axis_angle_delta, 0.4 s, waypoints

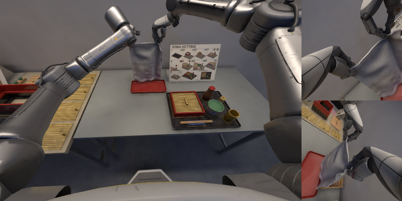R 848 -91 1180, 27 -4 -96, 43 90 8, 0, tips 18 44 133, 25 60 135, 6 55 133, -11 54 131. L 843 80 1168, 33 4 -94, -93 20 -31, 0, tips 17 -42 135, 26 -56 136, 7 -57 136, -11 -51 131. Base. Head -3 50. Camera 135 -4 1452, 64 -3 -77, -5 -100 0

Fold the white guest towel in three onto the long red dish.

right position: -0.1 -0.2 -1.1; rotation: -0.70 0.15 -0.70 0.7; thumb: 0.1 1.5 -0.6; index: -0.2 -1.1 -0.5; middle: 0.0 0.0 0.0; ring: 0.0 0.0 0.0
left position: -0.1 -0.2 -1.2; thumb: 0.3 -2.3 -0.9; index: -0.4 1.3 -0.5; middle: -0.1 0.7 -0.4; ring: 0.0 -0.1 0.0
head: 0.1 0.0
